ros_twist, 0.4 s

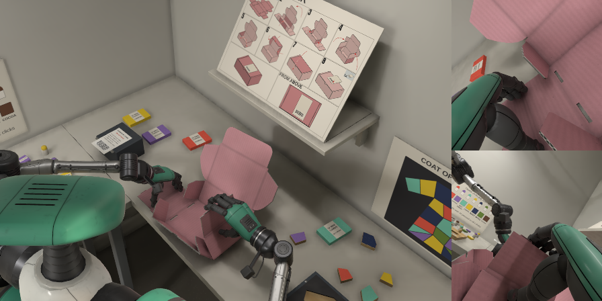R 491 -20 925, 10 82 -57, 7 56 82, 71, tips 15 1 124, 21 86 125, 4 88 125, -12 89 122, -28 90 109. L 547 211 816, 1 0 -100, -98 18 -1, 85, tips 10 3 125, 21 -99 126, 3 -96 125, -12 -99 122, -27 -99 105. Base. Camera -201 -534 1972, 60 42 -68, 57 -82 0

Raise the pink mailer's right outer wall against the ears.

right_twist: {linear: {x: 0.002, y: 0.000, z: 0.001}, angular: {x: -0.01, y: -0.01, z: 0.00}}
right_gripper: {position: 0.055}
right_thumb: {thumb_x: -0.001, thumb_y: 0.007, thumb_z: -0.001}
right_index: {index_x: 0.000, index_y: -0.007, index_z: 0.000}
right_middle: {middle_x: 0.000, middle_y: -0.008, middle_z: 0.000}
right_ring: {ring_x: 0.000, ring_y: -0.019, ring_z: 0.000}
right_little: {little_x: 0.000, little_y: 0.000, little_z: 0.000}
left_twist: {linear: {x: 0.000, y: 0.000, z: 0.000}, angular: {x: 0.00, y: 0.00, z: 0.00}}
left_gripper: {position: 0.087}
left_thumb: {thumb_x: 0.000, thumb_y: 0.000, thumb_z: 0.000}
left_index: {index_x: 0.000, index_y: 0.000, index_z: 0.000}
left_middle: {middle_x: 0.000, middle_y: 0.000, middle_z: 0.000}
left_ring: {ring_x: 0.000, ring_y: 0.000, ring_z: 0.000}
left_little: {little_x: 0.000, little_y: 0.000, little_z: 0.000}
cmd_vel: {linear: {x: 0.000, y: 0.000}, angular: {z: 0.000}}
